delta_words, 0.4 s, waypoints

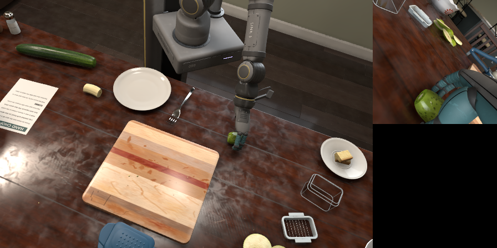R 246 760 495, 0 100 0, -15 0 -99, 57, tips 13 5 105, 18 74 106, 3 74 105. Camera 780, 9 81 58, 99 -11 0

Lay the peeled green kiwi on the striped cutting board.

R right 0 close 12t500506500i500494500m500491500
